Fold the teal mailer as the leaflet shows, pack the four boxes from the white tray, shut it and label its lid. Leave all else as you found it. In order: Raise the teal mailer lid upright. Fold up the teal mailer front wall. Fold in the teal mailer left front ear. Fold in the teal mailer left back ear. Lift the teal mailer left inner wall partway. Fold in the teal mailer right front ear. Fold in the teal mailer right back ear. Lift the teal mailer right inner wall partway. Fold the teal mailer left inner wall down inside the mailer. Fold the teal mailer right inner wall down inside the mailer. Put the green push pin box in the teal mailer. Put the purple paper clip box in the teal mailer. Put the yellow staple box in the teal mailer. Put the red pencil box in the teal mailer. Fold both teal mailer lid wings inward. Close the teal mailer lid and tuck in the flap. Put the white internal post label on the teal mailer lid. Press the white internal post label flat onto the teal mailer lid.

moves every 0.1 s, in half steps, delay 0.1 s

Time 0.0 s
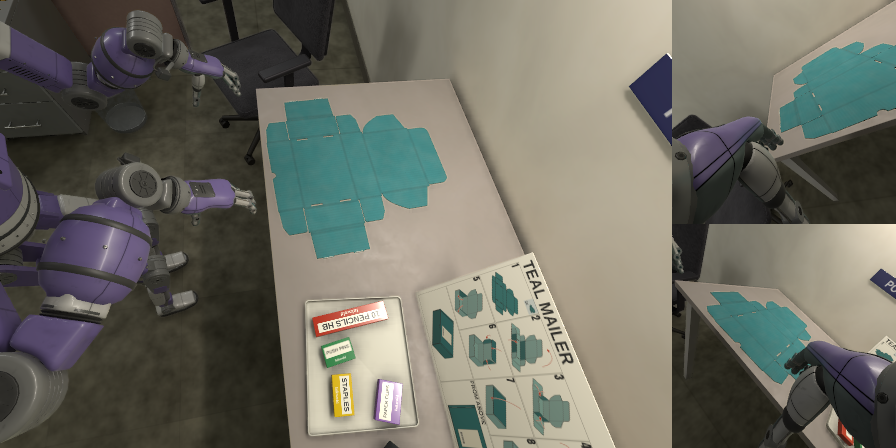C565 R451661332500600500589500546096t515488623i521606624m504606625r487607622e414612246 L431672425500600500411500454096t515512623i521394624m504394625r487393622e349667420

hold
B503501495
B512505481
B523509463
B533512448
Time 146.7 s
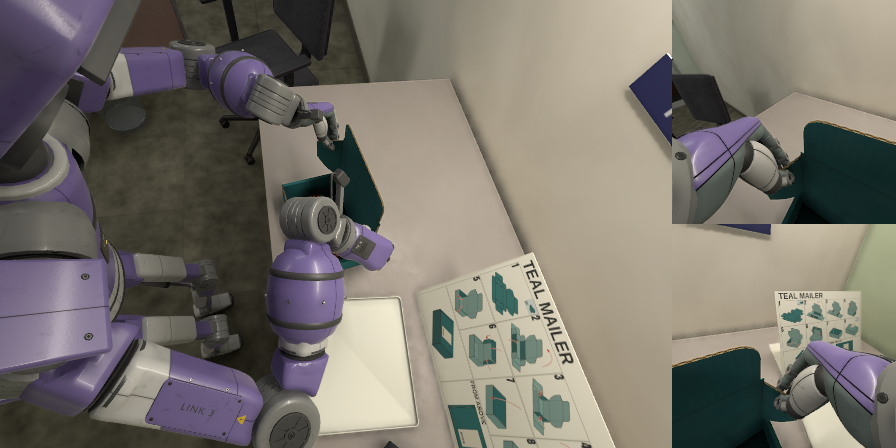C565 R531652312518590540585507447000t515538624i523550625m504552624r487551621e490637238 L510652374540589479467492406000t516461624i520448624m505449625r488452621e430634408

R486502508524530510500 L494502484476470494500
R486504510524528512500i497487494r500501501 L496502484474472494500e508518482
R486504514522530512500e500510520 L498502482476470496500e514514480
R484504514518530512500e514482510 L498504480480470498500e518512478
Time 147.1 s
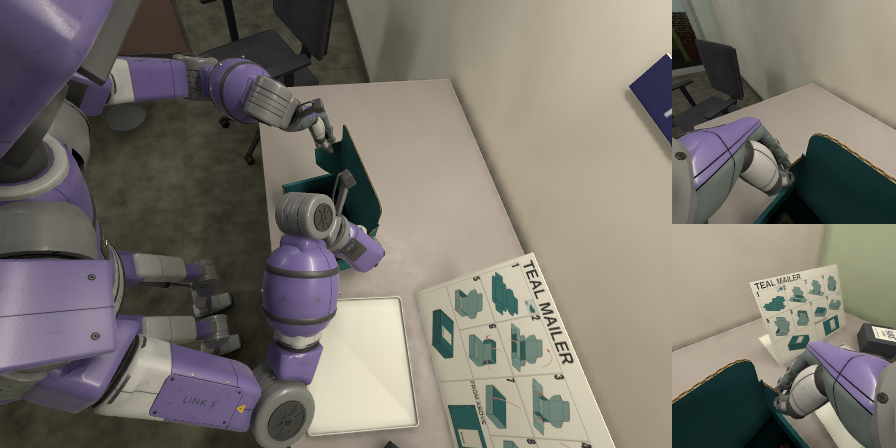C565 R528653314522583551568524431000t515538624i522551626m504552623r488551620e489642243 L509652371550583473490475404000t516462624i520447625m505448625r488452621e432640404

R480506510516526506500e516476498 L490506476486476494500e508510486
R472512507514520496500e506488490 L480514474492482488500e490510498
R458522499514510482500e488508476 L466524475500490476500e466518509
R450530493513502472500 L456532475507498468500
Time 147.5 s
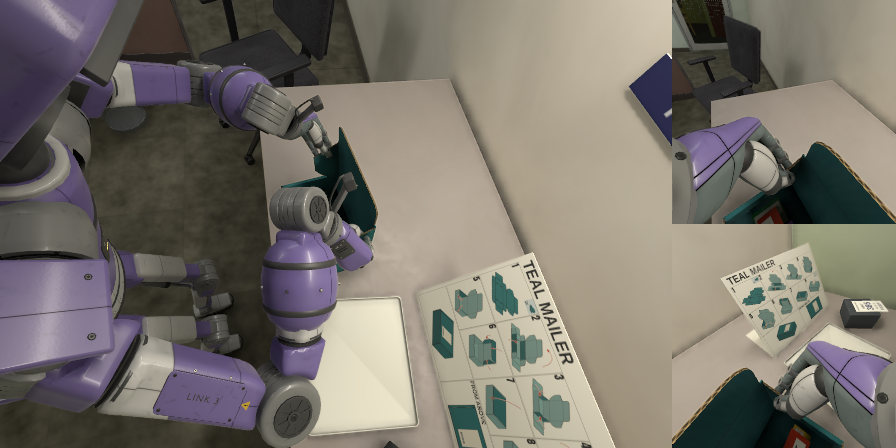C565 R524654315533578554554531422000t515538624i522553626m504553624r488551621e490639240 L506654368559577477505469405000t516462624i520446625m505446625r487451621e430642403

R446538491513498468500m500496499r500499500 L452540475509504466500t500481493i500511496m500509497
R450544493513496466500e449542459 L456546477509504466500e422542503
R454550495513496466500e437548459 L462550479507504466500e416548492
R458554495513496466500e429550461 L466556479509504466500e414548486
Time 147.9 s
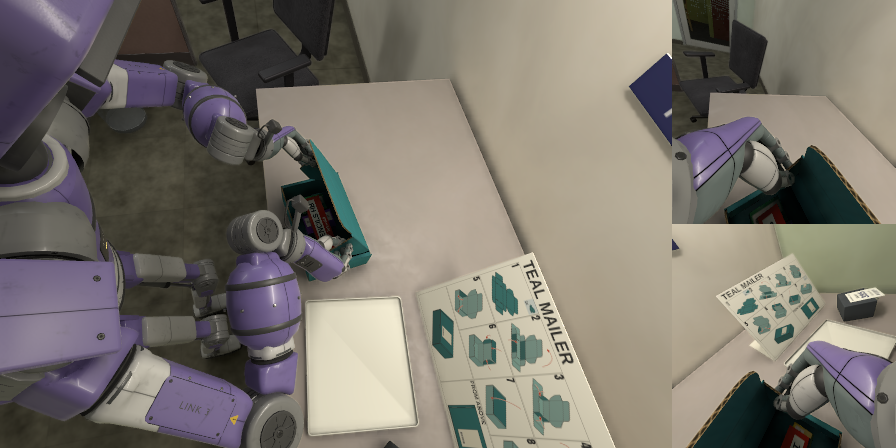C565 R515660311551562560561524424000t515538624i522553626m504553624r488551621e479647231 L497660365577562484499477403000t516462624i522447625m505447626r487451621e415650404

R462558497513496466500e427546463 L470558481509504466500t500480492i498509496e414542482
R466560497511494466500e425540465 L470560481511506466500e414536480
R476548494503488468500e437524463 L478550488515512472500e424520489
R486536494495482472500t504519493r500498499e453508463 L484538494520518480500e438504499
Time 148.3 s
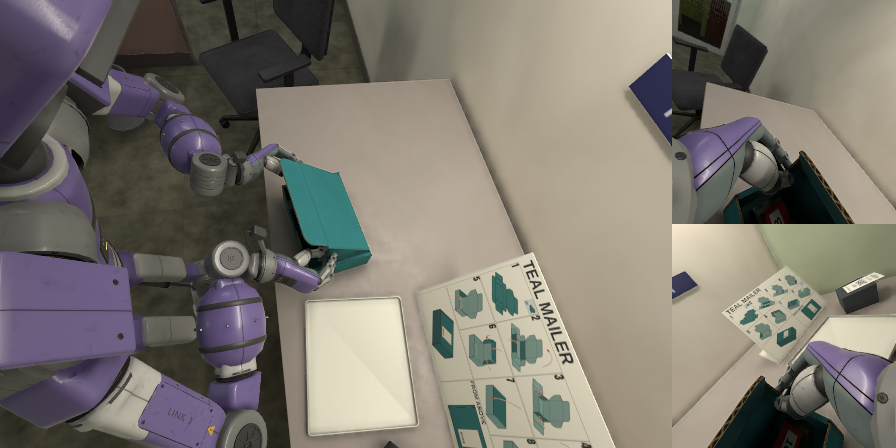C565 R509669309563543564565515426000t514538624i522553626m504553624r488552621e468654225 L491668363589544488494485401000t515462624i521446625m505447626r487451621e402656401

R492522498496486484500 L492524496514514490500t502481492i500511496m500509495r501502499e462498503
R494512500498492494500 L496514496506508498500
hold
Li499509497
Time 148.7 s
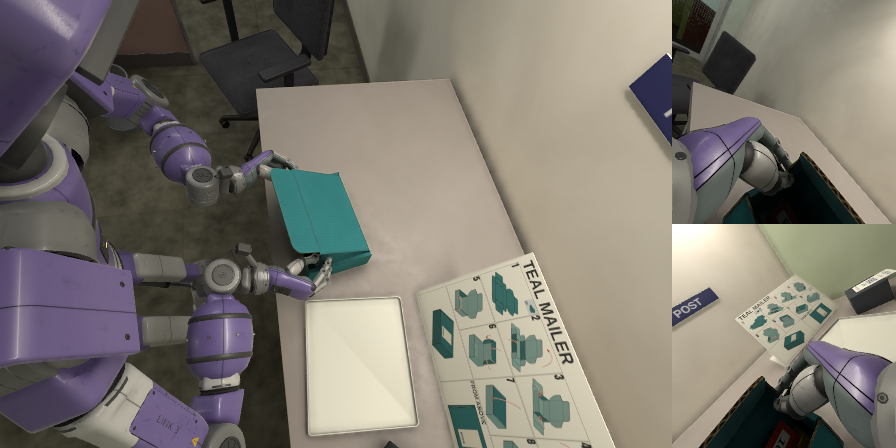C565 R508673308565535568572503430000t515537624i522553626m504552624r488550620e462655221 L489672363593535486486497401000t515462624i522447624m504447626r488451621e393656401

Rt503515495i498488495m500498499 Lt502485495i499507498m500506497r500501500
Rt501505499i499496499m500499500 Lt500495499i500502499m500502499
R498504502t500499500i500501500m500501500r500501500e490504496 L500504494t500501500i500500499m500499500r500499500e490504496
R498502500m500501500r500502500e484506494 L498504496t500501500i500499500m500498500e484506492
Rt501499500i500502500m500502500r500503500e484506494 L498502498t500501500i500498500m500498500r500498500e486506492
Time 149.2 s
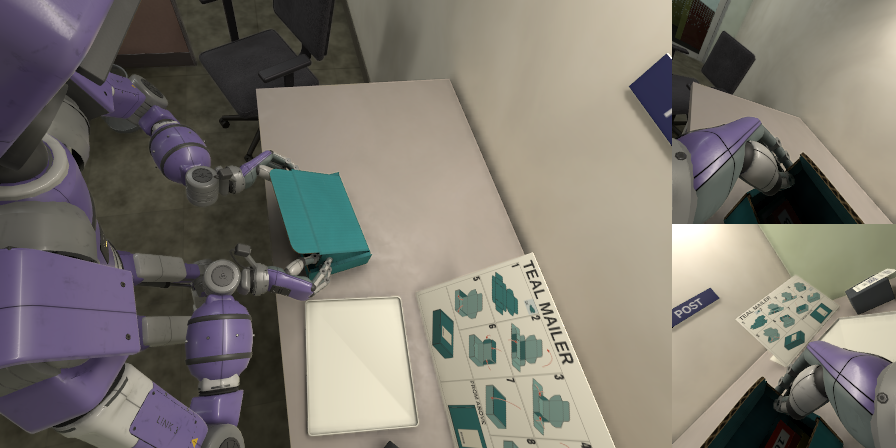C565 R507673308564535568572504431004t514535625i522554626m504553625r488550620e460656220 L489673363592535485486497401004t514464625i522445625m504446626r488450621e392657400

R498502500498498502500t500498500i500502500m500503500r500503500 Lt500502500i500498500m500498500r500497500
R498500498t500495499i500509500m500506500r500507500e488504496 L498502500t500505500i500495500m500494500r500493500
Rt500490499i500515499m500511500r500514501e488504496 Lt500510500i500487500m500488499r500487500
Rt500486500i500515499m500513501r500518501 Lt501515500i499482500m500489499r500484500
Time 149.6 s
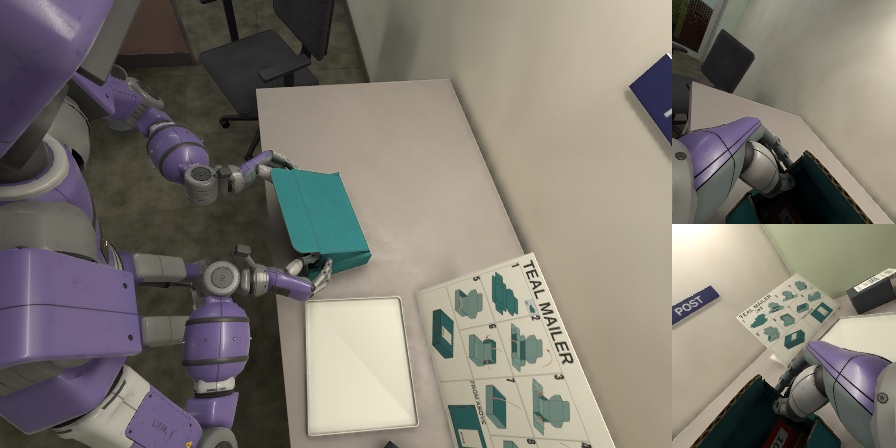C565 R507673308563536569573504431010t514533625i522558626m504557624r488554620e458656219 L488673363592536485485496401009t514467625i522442625m504442626r488446621e391657399

Rt500484500i500515499m500514500r500519501 Lt501517500i499482501m500487500r500484500
Rt500490500m500514500r500513500 Lt500511500i499490501m500487500
Rm500509500r500507500 Li500496500r500490500
Ri499502500
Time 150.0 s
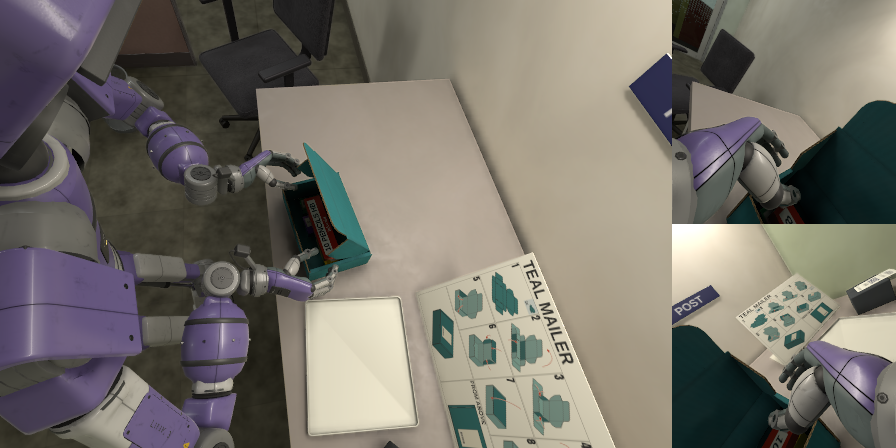C565 R507673308563536569573504431047t514516624i522578625m504576625r488578621e457657219 L488673363592536484485496401047t515485625i521422626m504424625r488426622e391657400

hold
R486498492t501496500i500504500m500504500r500504500e484504492 L488498496t500502500i500497500m500497500r500496500
R460494481t501491500i500509500m500510500r500509500e460506481 L468496493t500508500i500492500m500492500r500491500
R455490457494500498500t500486500i500514500m500514500r500514500 L452492497502500500500t500513500i500487500m500487500r500486500
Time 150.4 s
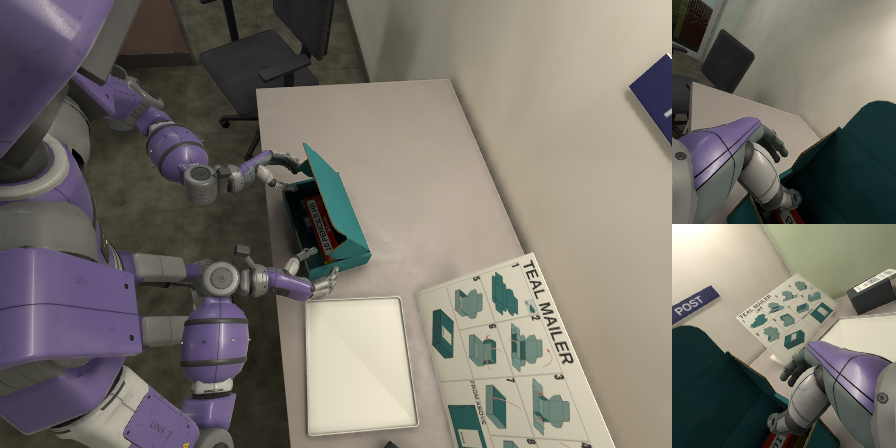C565 R505673307563536569573504431053t515513624i521581625m504581625r488581622e454657217 L487673363592536484485496401053t515487625i521419625m504419625r488419622e389657400

R483486430484500494500t500488500i500511500m500512500r500512500 L450490509506500502500t500516500i500484500m500484500r500484500
R521488426474498494500 L461490531512500504500t500517499i500483500m500483500r500487500
R545488435468494501500m500502500r500502500 L471492553518500506500t500517496i500484497m500483498r500484498
R559490461468492511500 L485492562520502512500t501512496i500489496m500488497r500487498
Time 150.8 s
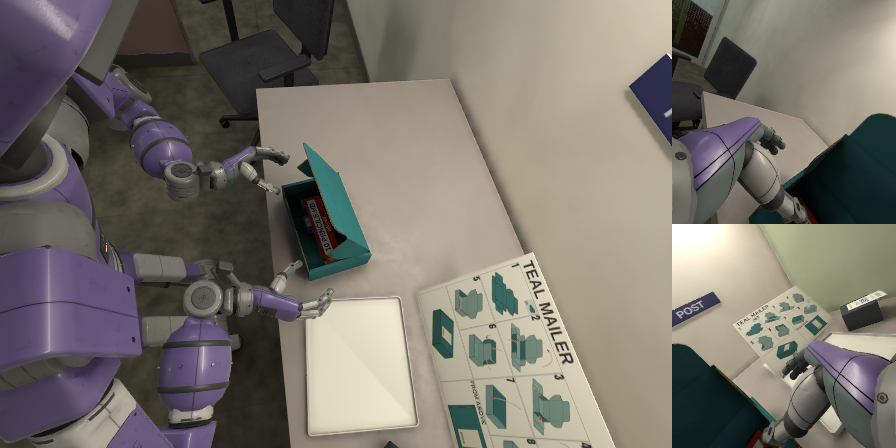C565 R504671293563544564573493433080t515499624i521594625m504594625r487595622e454647205 L477671367591539487485502401095t515508624i521398625m504399626r488400622e382650405

R564492483470488521500e552446483 L499492560518504518500e497444548
R558492493470486525500e552452493 L515492550512508522500i500498499r500497499
R548492493470486527500e546456495 L529494539508508526500
R542494493473486529500e540462499 L533494531507508528500
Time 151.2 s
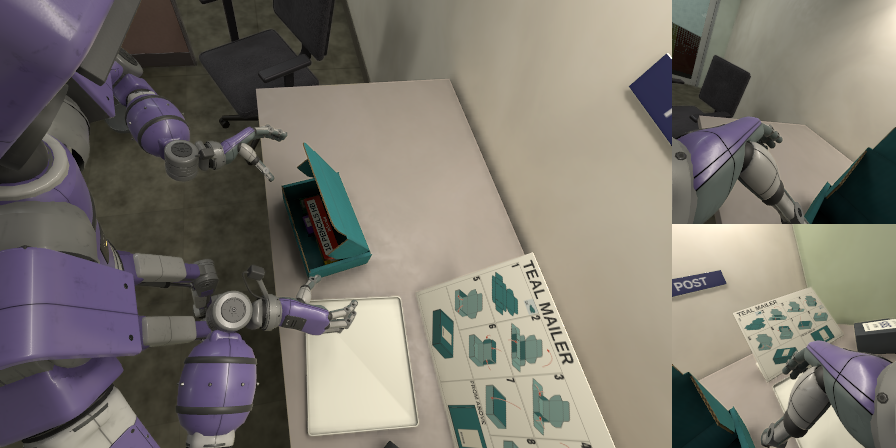C565 R514670289552562558579489440080t515499624i521594625m504594625r487595622e462638203 L477670377586550488481511402096t515517621i521390622m504390623r488389620e382642413

R544494495473488529500e538468505 L528494525505510528500
R546492497472486527500e538474513 L524494524503510528500
R546488499472484525500e540476517 L524494524503510528500
R536480503472482523500 L524498524505510528500
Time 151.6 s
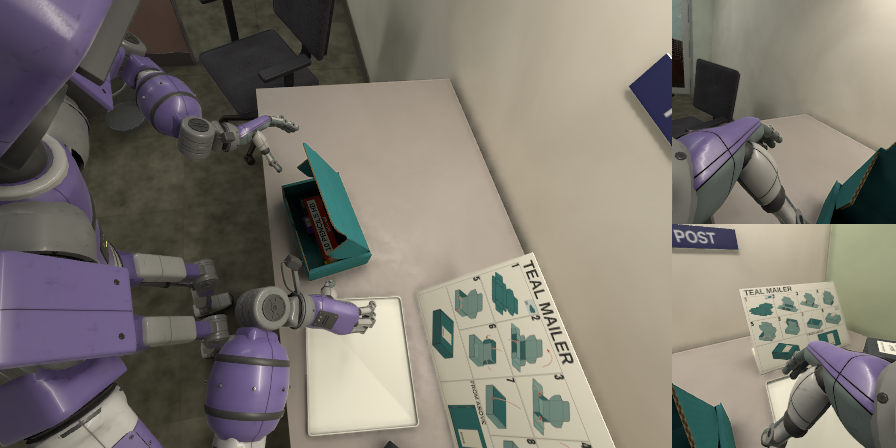C565 R524669288530583546587495451080t515499624i521594625m504594625r487595622e472630205 L483669384572568484471509405096t516516621i521390622m504390623r488389619e388634418

R524464506472478519500 L528496525505510528500
R506452510474472514500 L528496525505510528500
R488442512478468510500 L528496523504512526500
R478434514478468508500 L526498520504516524500
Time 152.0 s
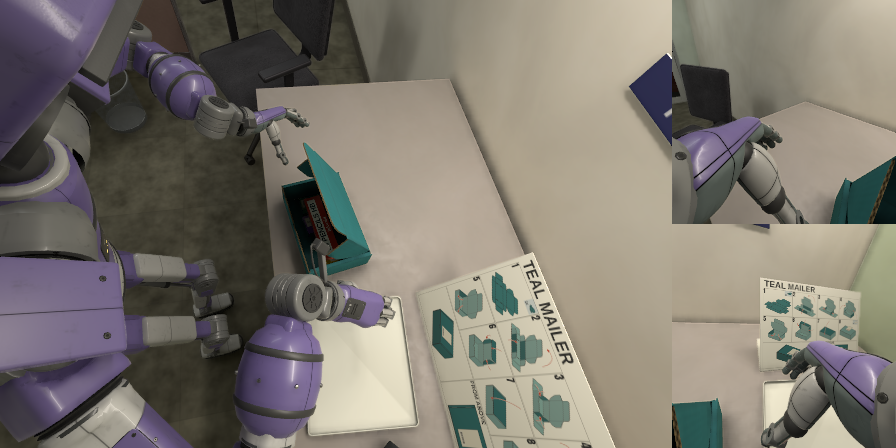C565 R528663289514593534594499465080t515499624i521594625m504594625r487595622e478627208 L488669388557580482464506407096t516517621i521390622m504390623r488389619e392632420

R474430514478466506500e530460511 L526500516502518520500
R474428516478466506500e534456517 L524500512502522516500
R474428514480466506500 L522502510500526512500
R474428516480466508500 L518504506500528508500
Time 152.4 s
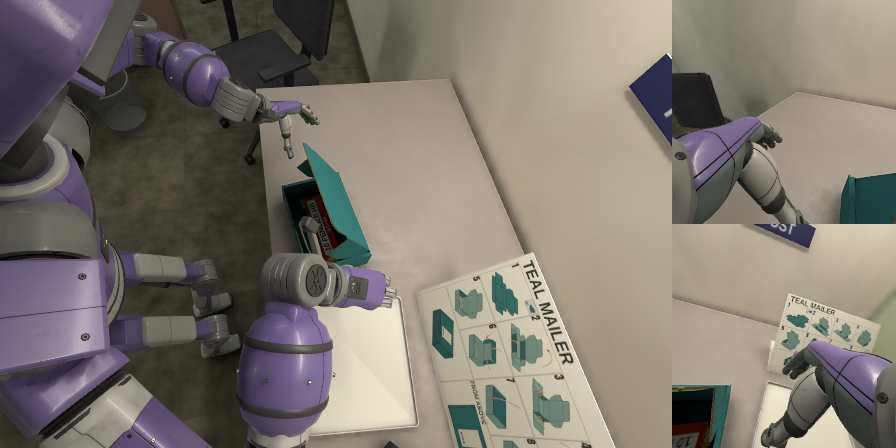C565 R521646291501598519600500492080t515499624i521594625m504594625r487595622e486618212 L493669392540589477449501414096t516517621i521390622m504390623r488389619e397628422

R474428516478466508500 L514504500500528504500
R472432523480466506500e537460537 L512506496500528500500
R471438531482464506500e537446539 L510508496498530500500
R469450551486464508500e537440545 L510508496498530500500
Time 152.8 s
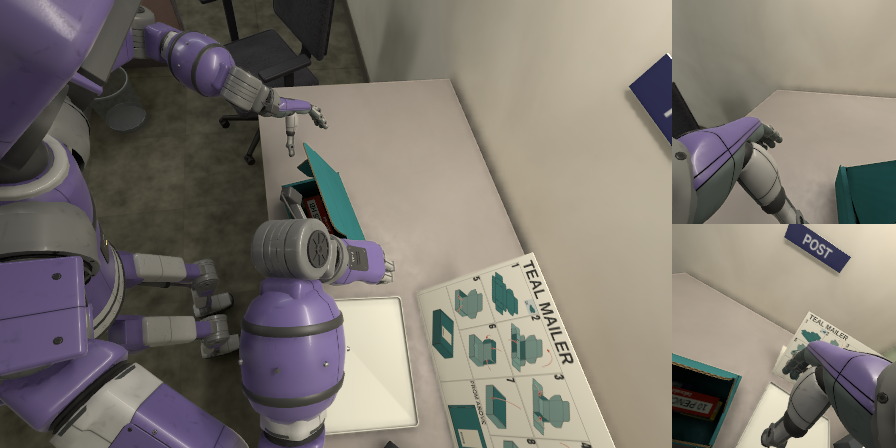C565 R515632295494600504598506517080t515499624i521594625m504594625r487595622e493609220 L496670391532590469432499427096t516517621i521390622m504390623r488389619e396625423

R465468575492462508500e537452559 L510506494498528498500
R464482593498462508500e535476573 L510506494496528498500
R462492603502462508500e534494585 L510508494496528498500
R462494607502462508500 L510506496498528498500
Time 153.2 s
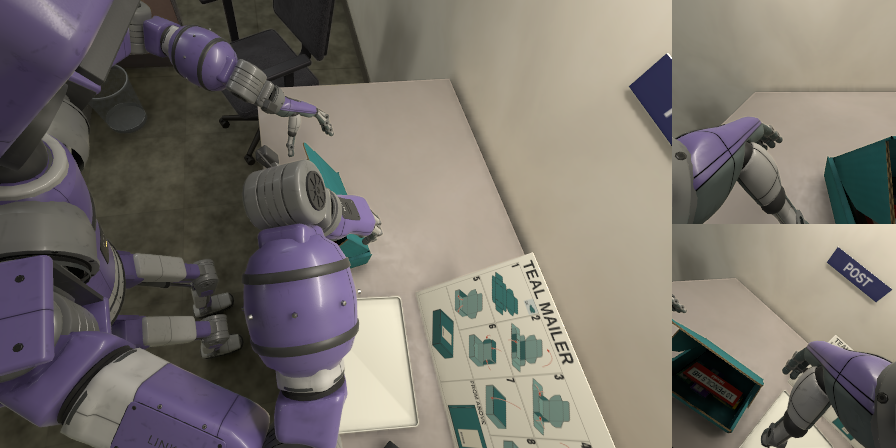C565 R508625311488599496590513542080t515499624i521594625m504594625r487595622e501602234 L498672389525589461418498443096t516517621i521390622m504390623r488389619e396623424

R462498609502462508500 L510508494498530498500
R468512591504468506500 L512506492496530498500
R479540558504480504500 L510508492496528500500
R484560524502490502500 L512506490498528500500
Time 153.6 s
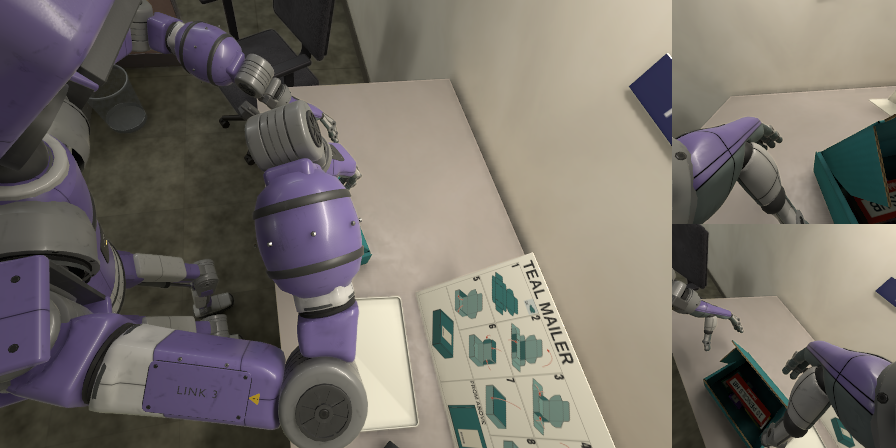C565 R500627331484599494576516563080t515499624i521594625m504594625r487595622e504605250 L500673388518587455408499461096t516517621i521390622m504390623r488389619e398622424

R482566502 L514508486496530502500
R470560491 L516508484494530502500
R454552485 L518510484494528504500
R444548483e494524488 L520510480494528506500e544508491
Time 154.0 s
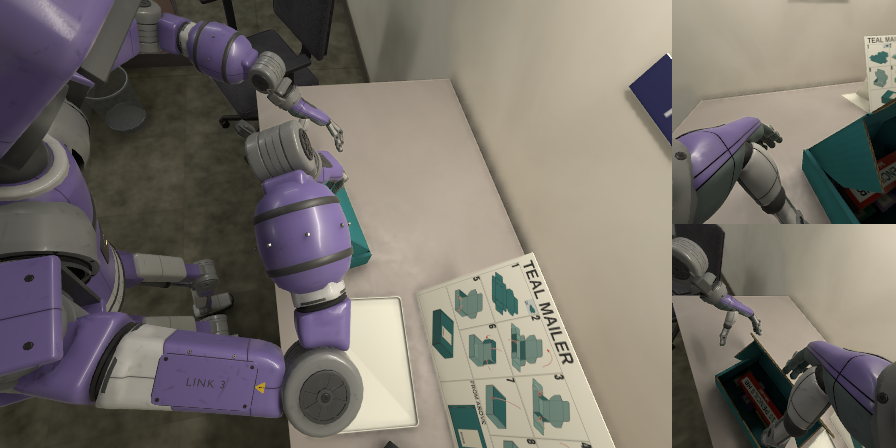C565 R495640332484599494574516565080t515499624i521594625m504594625r487595622e503613248 L503675385506586449402496482096t516517621i521390622m504390623r488389619e404624423

R444548487 L522510478494526508500
R450554497500502502500 L524512476492526512500
R458556507 L525512472492524514500
R472560519498504500500 L525512472492524514500
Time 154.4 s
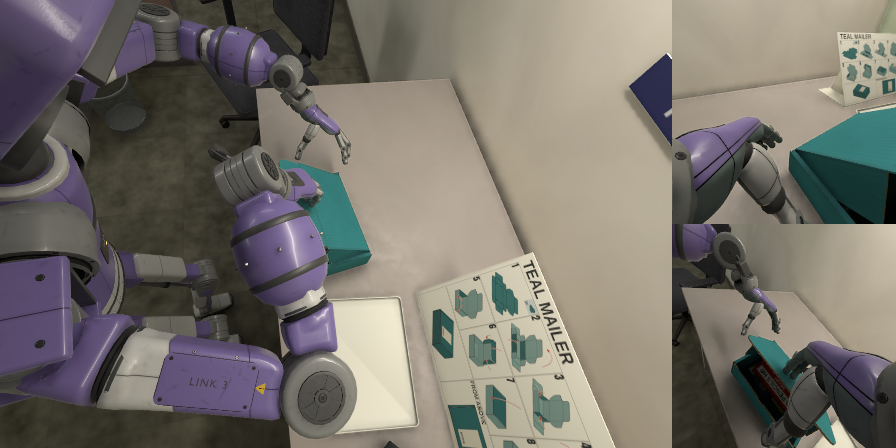C565 R484650330484599495575516565080t515499624i521594625m504594625r487595622e501619249 L507677380490583445401489501096t516517621i521390622m504390623r488389619e416627419

R486566526498506500500 L525512470492524514500
R499568534498508502500 L525514470490522514500
R505568540496508506500i501501500 L525514466490522514500
R511562542496508504500e491524534 L517514466494518510500
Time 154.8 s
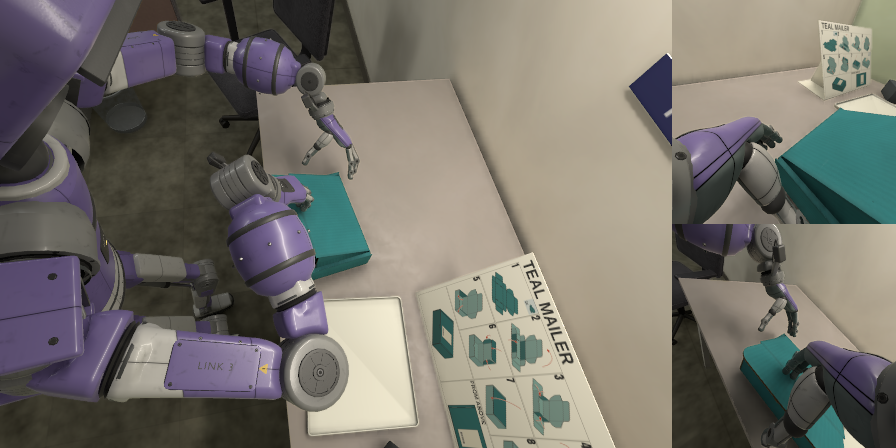C565 R482664336483598494577517561080t515499624i521594625m504594625r487595622e499627255 L511680373472577443404479519096t516517621i521390622m504390623r488389619e430630411

R513560542498508500500e491522534 L507510468498510506500
R511554538504508490500e489524528 L497510470
R507550530508506476500m500502501 L493510472
R502530518510502474500i499500500 L494504480
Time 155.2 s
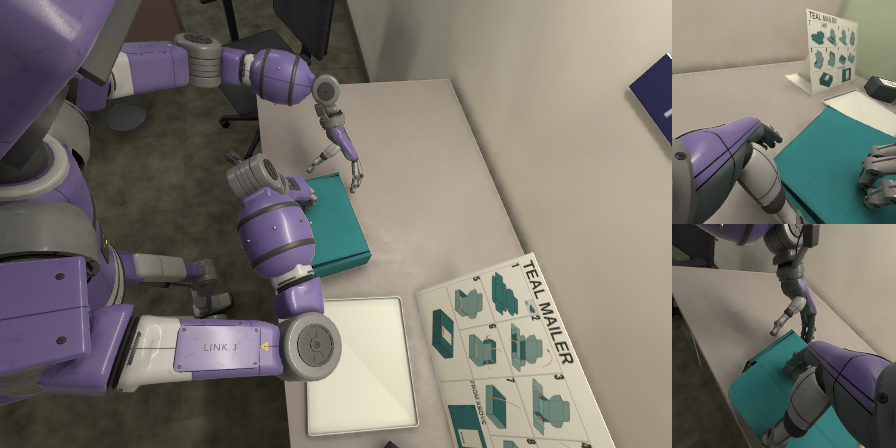C565 R484676344486599495581515556080t515499624i522594625m504593625r487595622e497632262 L512682366465575444407475526096t516517621i521390622m504390623r488389619e434631408

R500516508
Rm500502500
Rm501503500
hold
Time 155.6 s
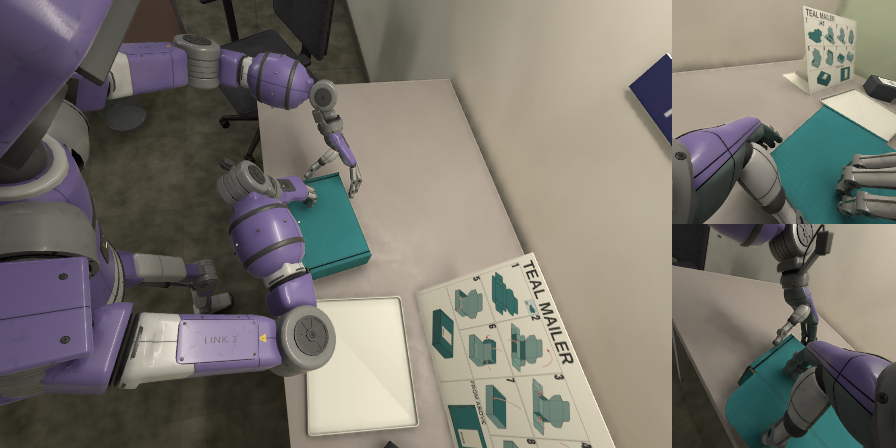C565 R485679346495600498583505556080t515499624i521595625m504594625r487595622e496634263 L512682364465575444406476526096t516517621i521390622m504390623r488389619e433631408

R498506498502500494500t500498500i500502500m501505500r500502500 L500506498498502500500
R494512498506500482500m500505500 L496514496
R490518498509500472500 L494518494
R490520498511500466500 L494520496500500498500
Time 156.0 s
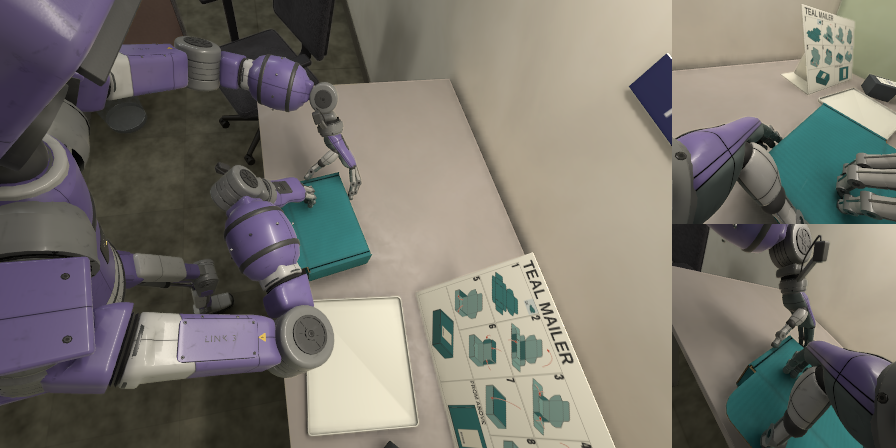C565 R484680346507600502582493556085t515497624i521596625m504598625r487597622e494636263 L511685364465575444407476527096t516517621i521390622m504390623r488389619e433633408

R488522496511500464500e486522508 L494518498
R488524496513500464500m500499500e486522510
R490524496513500464500m500498500e484524510 Lt496497501
R490524496513500464500m500498500e482528512
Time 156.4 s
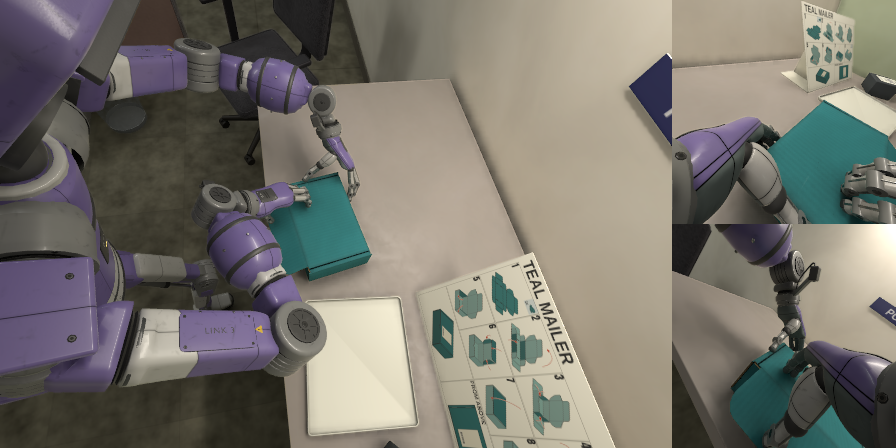C565 R483683346532594511578468554083t513500624i521597625m504598625r487597622e492640265 L510686364464574444407476527096t519519620i521390622m504390623r488389619e433633408

R492526496513500462500t503497500e480528514 Lt494496501
R494526498513500462500e478526514 Lt494495501
R500520500511500466500t504496500i501498501e478526510 Lt493495501
R506512502511500470500t504495500i501497501e478528500 Lt493495501
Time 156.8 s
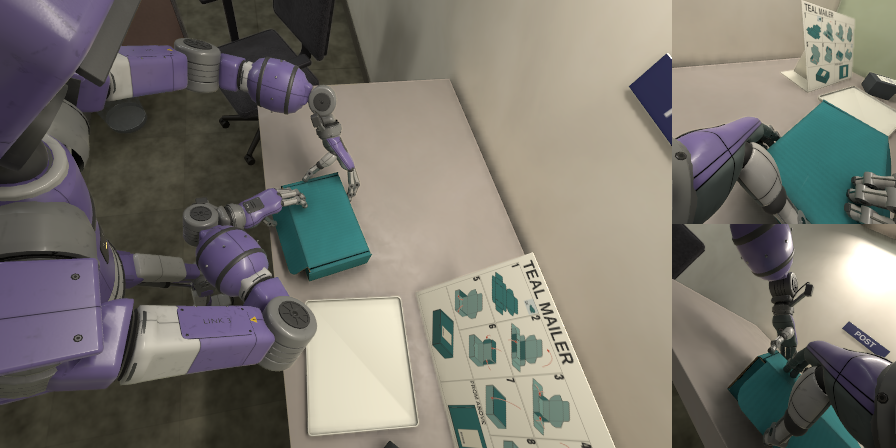C565 R483686345555582519566444550082t513501625i521598625m504597625r487597622e488645267 L510686363464574444407476527096t518518620i521390622m504390623r488389619e433633408

R508506502508500476500t505493500e482524494 Lt493495501
R508506502504500486500t506493499 Lt492495501
Rt506494499
Ri500501500 Lt492495501
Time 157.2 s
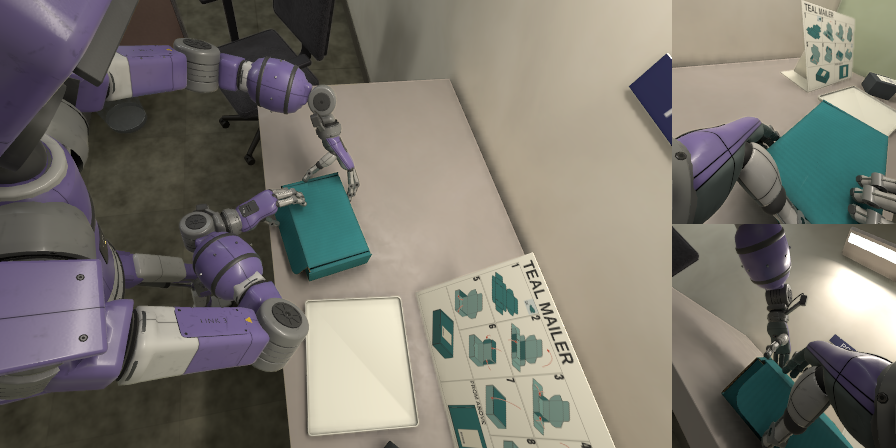C565 R483686346563575521560436549084t514498624i521596626m504597625r487597622e486648267 L510686363464574444407475527096t517517620i521390622m504390623r488389619e433633408

Rt506495499
R510500502502500498500
R518486504502500496500e500504482 Lt491494501
R526468506t506496500e502500480
R530452507502500498500e514486486
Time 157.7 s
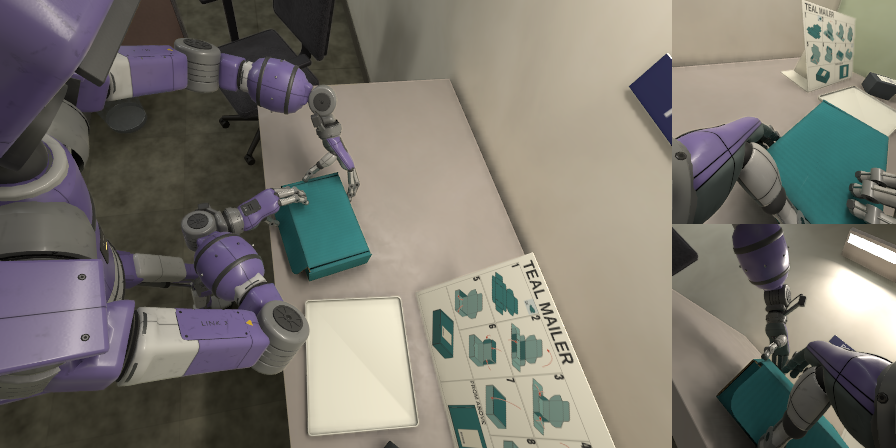C565 R486682346563575521559436549093t519489623i521597626m504597625r487597622e486648264 L510686363464574444407475527096t517518620i521389622m504390623r488389619e433633408

R532440511502500502500t501505501e524472496 Lt491493502i500501501
R532438511498500508500t499510502e526466498 Lt491493501i500503501
R526450510498500508500t498513503
R514476506t498513502 Lt491492501i501504501
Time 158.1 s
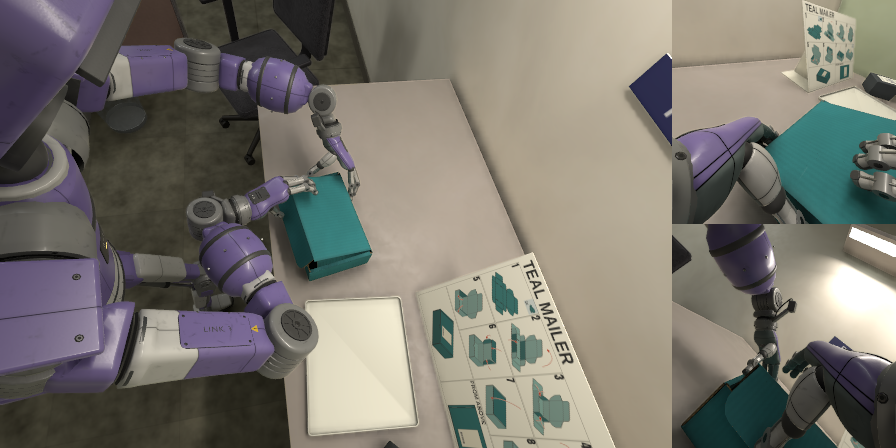C565 R491671348559578521562440550093t519489623i521597626m504597625r487597622e490642264 L510686363464574444407475526096t516517620i520388621m504390623r488389619e433633408

Rt498513502 Li501504502
Rt498513502 Lt490492501i501505502
Rt498511502 Lt496495501i501504501r500505502
Rt498510502 Lt498492502i500505501m500501500
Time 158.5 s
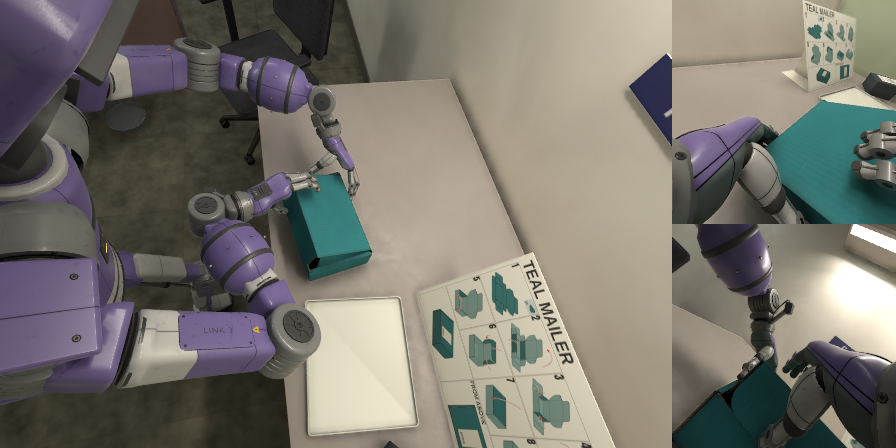C565 R491670348559578521563440550085t516497624i521597626m504597625r487597622e490642264 L510686363464574444407475526096t516517620i521388621m504390623r488390620e433633408

Rt499509501 Lt499493502
R504498502 Li500505502
hold
Rt500505500
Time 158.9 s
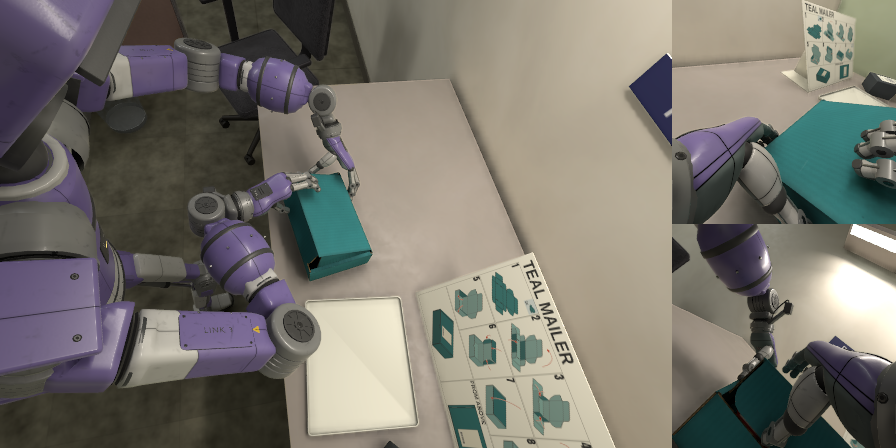C565 R491670348559578521562440550082t515500625i521597626m504597625r487597622e490642264 L510686364464574444407475527096t519516621i521388621m504390623r488394621e433633408

R512500504498500504500
R534502511492500518500 Lt496495501
R546508515489500530500t500504501
R540516513489500534500e516476490
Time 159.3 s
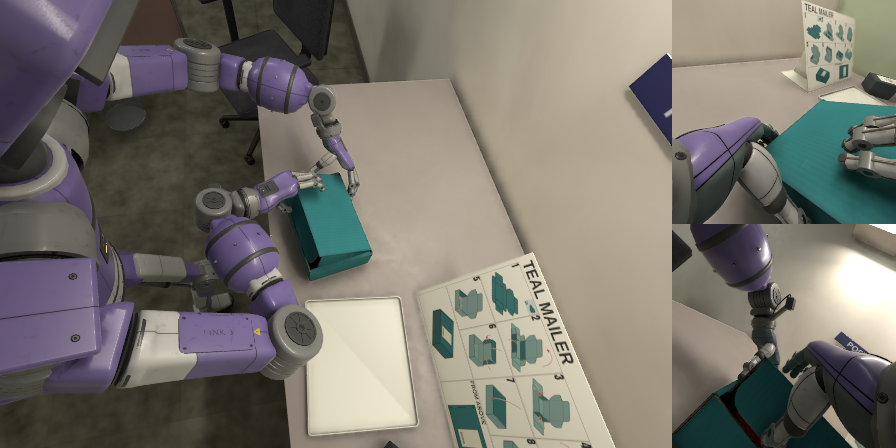C565 R495671350549585517569450552084t515498624i521597626m504597625r487597622e492640262 L510686364464574444407475527096t519515621i521388620m504390623r488394621e433633408

R526522508489500536500e512480494
R520526506489500536500e510486496 Lt495495501
R514526504489500536500
R506520502489500536500t500504501
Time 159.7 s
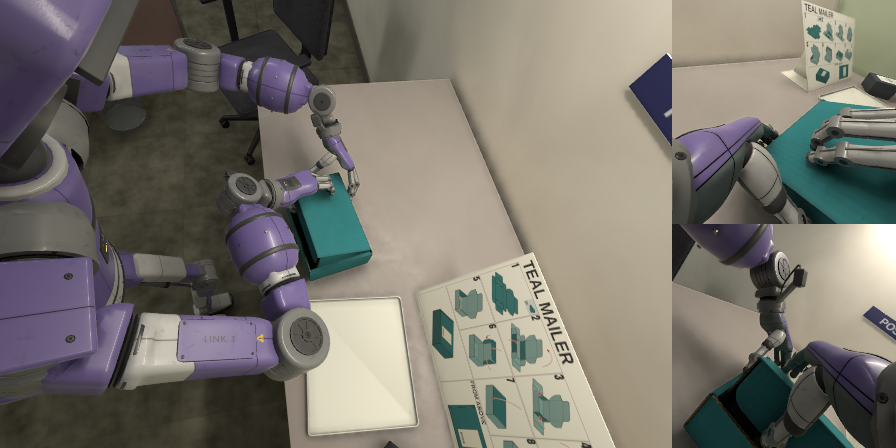C565 R498677351526596509579474556084t515498625i521597626m504597625r487597622e494637262 L510686364464574444407475527096t519516621i521388621m504390623r488394621e433633408

R500514498489500534500
R496516496489500528500t499504500i500499500 Li501505502
R496514496490500522500t499506501i500497501m500497501r500496500 Lt497495501
R498512498t499511501i500494501m500495501
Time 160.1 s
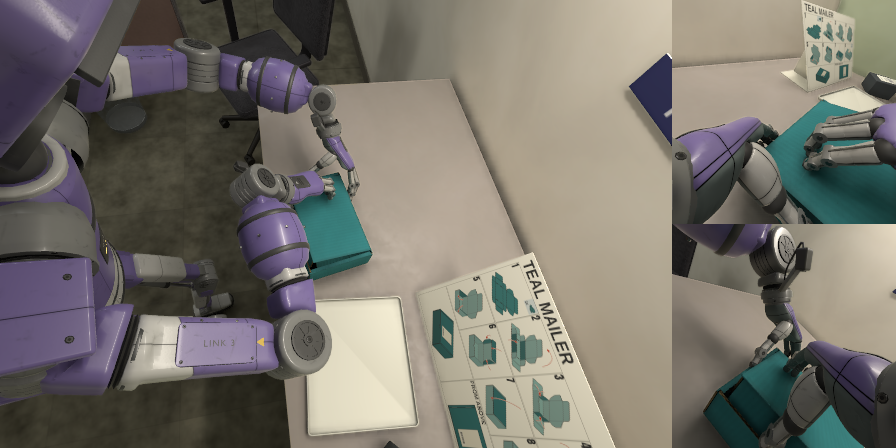C565 R496678350508600503582491556088t516496624i521599625m504600625r487596622e495636261 L510686364464574444407475527096t519515621i521389621m504390623r488394621e433633408

Rt499512501i500493501m500494501 Li500504502
Rt499513501i500493501
Rt499512501r500499500
R494506496t499511501i500494501 Lt496496501
R480496490498500500500t499506501i500496501m500496501r500502500 L502508498500498498500t496499500i500502500m500499500r500498499
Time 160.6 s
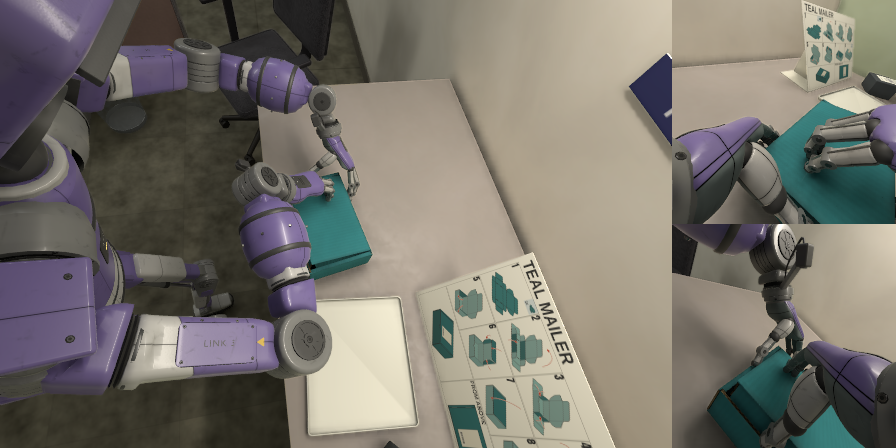C565 R496678350507600503582492556087t516497625i521598625m504600625r488593622e495636261 L510686364464574444407476527096t519515621i521388621m504390623r488394621e433633408

R466492487t499500500i500499500m501498500r500506500e500498502 L504502500t496502499i500500499m500497499r500494497
R454496485t500494499i500502500m501500500r500507500 L504492504t496503498i500498499m500497499r500493497
R456510485496498506500t500493499 L504482512t496502499
R468528489496500508500 L506478522r500498499
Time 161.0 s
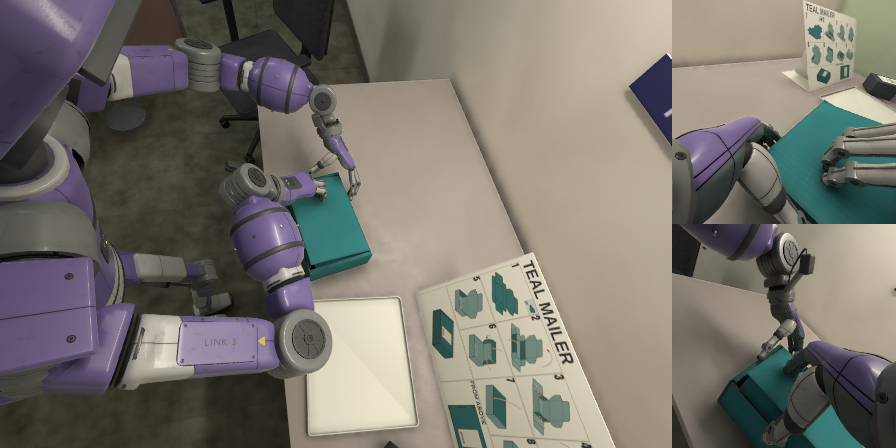C565 R489677347508600503582492556087t515497625i521599625m504600625r487599622e494637262 L511685364465575443407476526096t516519620i521388621m504388622r488387619e433632408

R482534492496500508500i501500500 L506480522
R492522496i501499500 L504490512
R498510498498500504500m500498501 L500496504
hold
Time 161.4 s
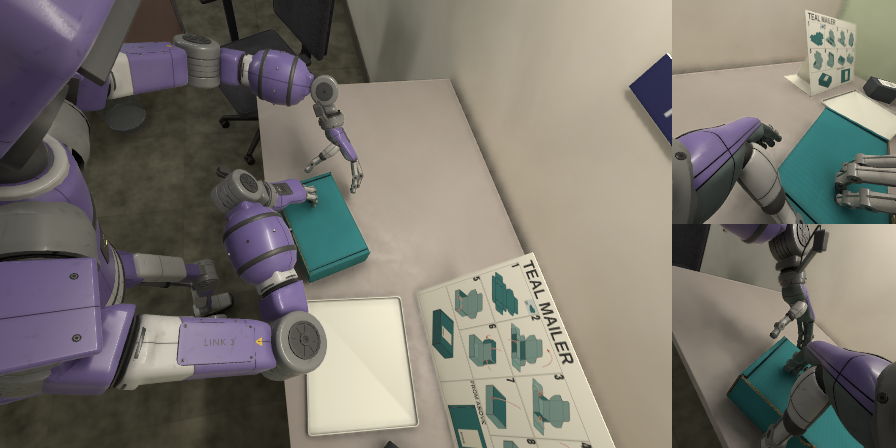C565 R486681346505600502582495557091t515495624i521599625m504601624r487600622e492639261 L512681368465575443406476526096t515520619i521388621m504387622r488386618e433631409

Rm500496501
Rm500495501
Rm500495502
Rm500495502 L502502500
Rm500494502
hold
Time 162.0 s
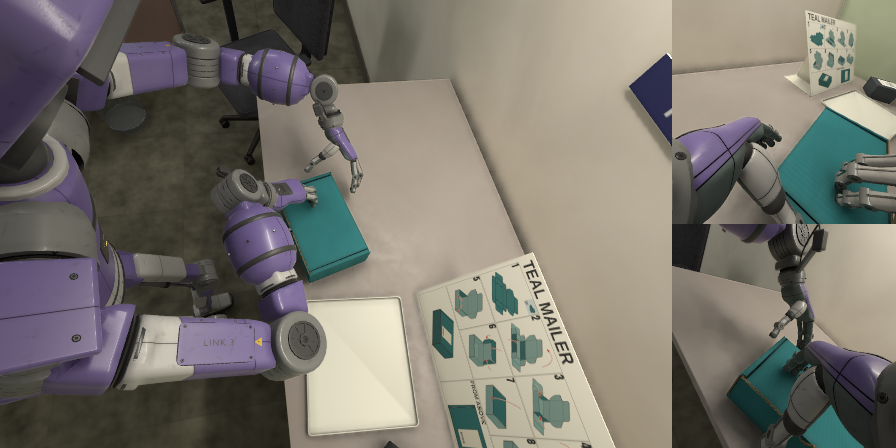C565 R486681346505600502582495556091t515495624i521599625m504601625r487600622e492639261 L512682368465575443406476526096t515520619i521388621m504387622r488386618e433631409

hold
Rm500493501e494508498
Re476534494
R498508500e458558493
Rm500493501e446568493
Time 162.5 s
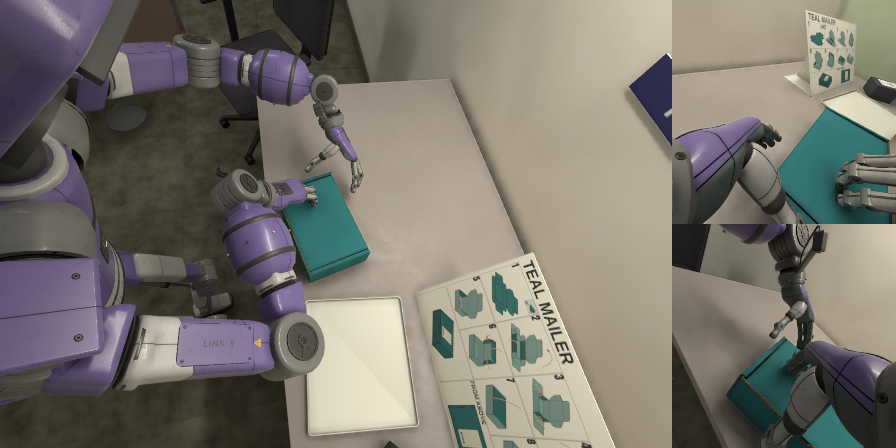C565 R486681346505600502582495557090t515495624i521599625m504600625r487600622e488645260 L512682368465575443406476526096t515520619i521388621m504387622r488386618e433631409

R498508498e440568497
Re434566499
Rm500492501e430560503
Rm500492501e426554509
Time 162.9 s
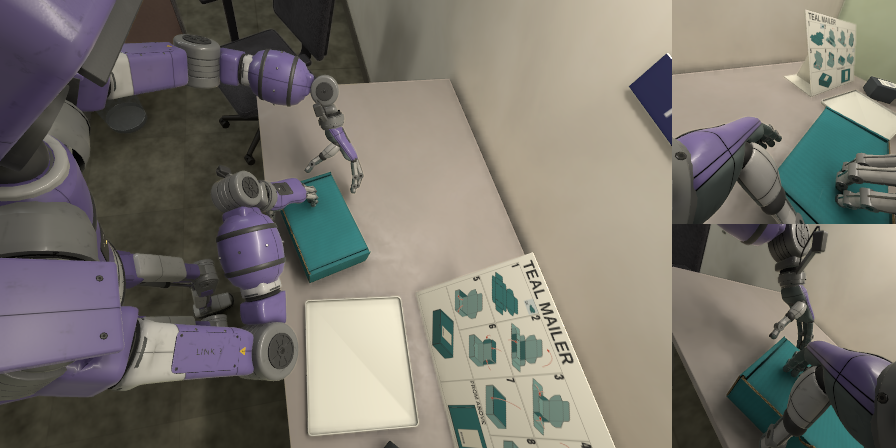C565 R486681346504600502582495557090t515495624i521599625m504600625r487600622e475658260 L512682368465575443406476526096t515520619i521388621m504387622r488386618e433631409

Rm501492501e424552513
R502500494498500502500t500504500i500496500m501494500r500497500e438540513 L500494500t500495503i500504502m500503502r500504502
R510468482500500500500t500510500i500491500m501491500r500491500e480512504 L498464506504504498500t500489505i500509505m500509504r500509504
R523440466504500496500t500512500i500488500m500488500r500488500e510494488 L494438514508508494500t500486504i500512504m500512503r500512503
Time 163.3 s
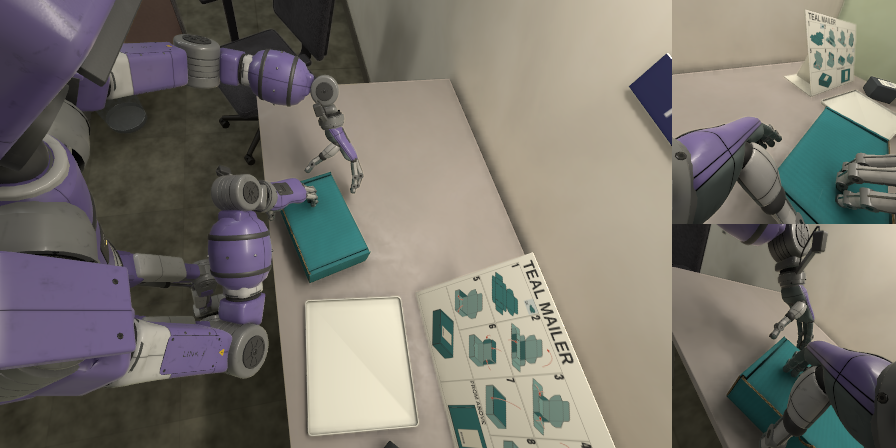C565 R486680345504600502582496557084t515497624i521596625m504596625r487598622e465666262 L512681368465575444406476526096t515517621i521390622m504389623r488389619e433630410

R537446435508500488500t500512500i500488500m500488500r500488500e507494446 L482446524514516490500t500487502i500511502m500512501r500511502
R544476413510500484500t500512500i500488500m500488500r500488500e494496400 L469472533518522488500i500508501m500511500r500511500
R552490403512500482500t500511500i500488500m500488500r500488500e490486372 L463484537522526486500t500499500i500509500m500512500r500512500
R558494405514500482500t500510500i500488500m500488500r500488500e488474366 L463488537522526486500t500497500i500513500m500512500r500511500
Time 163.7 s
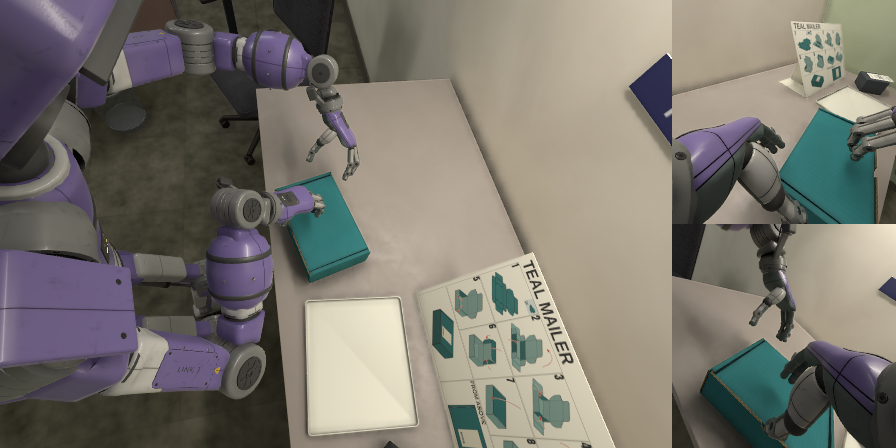C565 R494671331513599508581485556052t515513624i521580625m504580625r488581622e465663244 L507671374465583457409481535083t515502624i521404625m504405625r488405622e428624415

R564498413512500482500t500509500i500489500m500488500r500488500e486464374 L463492535522524488500t500491500i500512500m500512500r500512500
R568498417512500482500t500509500i500495500m500495500r500495500e484454380 L461492535522526488500t500488500i500511500m500506500r500510500
R566496413512500482500t500499500r500496500e476442380 L461490537522526486500t500488500i500506500m500505500r500505500
R556498407512502484500t500508498i499493499m500496499e466432383 L463492535522526486500t500497500i500502500m500502500r500503500
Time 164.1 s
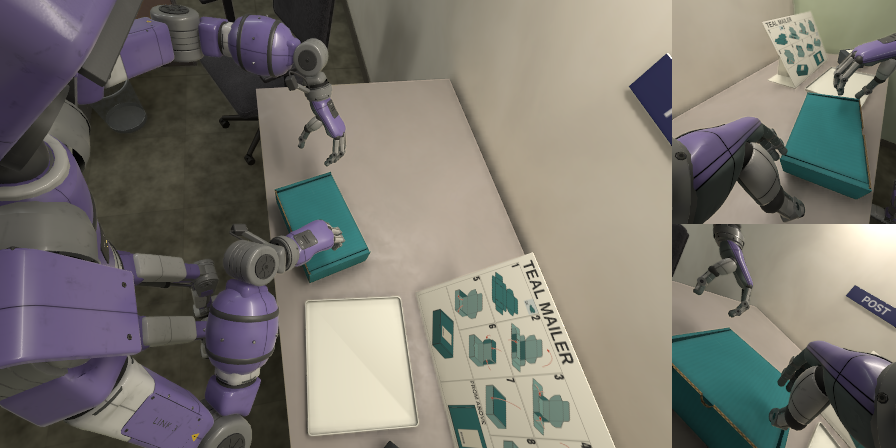C565 R508670313526595517578469554030t515524625i521568625m504569626r488569622e461654218 L499670382468592478415483549059t515493624i521419625m504418625r488419622e421621420

R542498399512502484500t500502500i500498500m500497500r500498500e454420385 L463492537522524486500t501487499i500508499m500506499
R530498393512500482500t500505499i500498499m500498499e444410389 L461494535522526486500t500496500i500501500m500502500
R516498400512500482500t501512497i500494498m500496499e442410407 L463494533520524488500t500492500i500504500m500503500
R510498406512500482500t500501500i499500500m499500500e445408423 L467492531518522490500t500502501i500497501m500499501
